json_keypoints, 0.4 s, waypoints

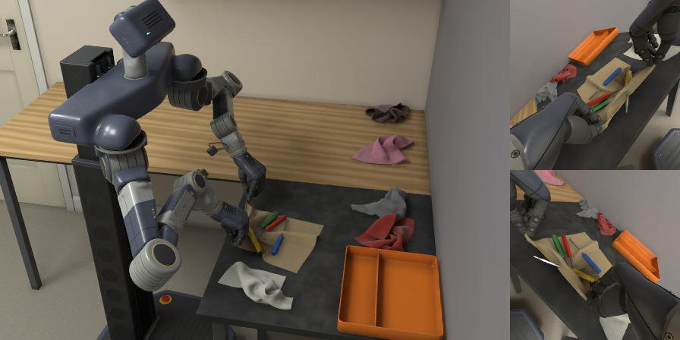R 316 -59 67, -3 8 -100, 94 33 0, 0, tips 16 37 125, 22 49 125, 8 48 126, -13 47 122, -28 49 109. L 298 144 72, -2 -8 -100, -96 28 0, 0, tips 16 -44 124, 24 -51 126, 4 -46 125, -13 -47 122, -27 -49 109. Base. Camera 761 -1295 1129, -25 81 -54, 96 29 -1
{"right": {"points": [319.0, -69.2, 186.0, 306.1, -62.3, 66.5, 325.0, -55.7, 66.5], "thumb": [16.1, 37.0, 125.0], "index": [21.9, 49.2, 125.3], "middle": [8.0, 48.1, 125.7], "ring": [-12.7, 46.5, 121.8], "little": [-27.5, 48.8, 109.1]}, "left": {"points": [300.4, 153.0, 191.2, 288.2, 146.4, 71.6, 307.5, 140.8, 71.6], "thumb": [15.8, -44.3, 124.0], "index": [24.0, -50.9, 125.9], "middle": [4.1, -46.0, 124.5], "ring": [-12.8, -46.6, 121.8], "little": [-27.1, -48.9, 109.3]}, "base": [0.0, 0.0, 0.000]}

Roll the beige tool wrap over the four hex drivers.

{"right": {"points": [309.1, -71.3, 168.4, 296.1, -64.6, 48.9, 315.0, -57.9, 48.9], "thumb": [19.9, 73.8, 106.3], "index": [18.3, 28.9, 115.5], "middle": [4.6, 37.7, 120.2], "ring": [-12.7, 47.2, 121.8], "little": [-27.4, 48.8, 109.1]}, "left": {"points": [289.8, 152.4, 171.3, 277.3, 145.8, 51.7, 296.4, 140.1, 51.7], "thumb": [17.2, -63.9, 114.6], "index": [19.6, -36.0, 120.1], "middle": [5.0, -41.4, 122.6], "ring": [-12.8, -46.5, 121.8]}}
